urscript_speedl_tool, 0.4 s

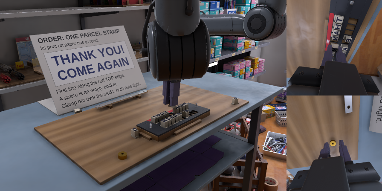R 91 300 1028, 0 100 0, -68 0 74, 28. L 76 300 761, -4 99 -11, 68 -5 -73, 15. Base. Camera 1177, -1 34 94, 100 3 0

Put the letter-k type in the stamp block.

speedl(in_tool([0.000, 0.000, 0.000, 0.00, 0.00, 0.00]), a=5) # right
rq_move(179) # right
speedl(in_tool([0.007, -0.002, 0.035, 0.00, 0.00, 0.00]), a=5) # left
rq_move(255) # left
set_base([0.000, 0.000, 0.000])
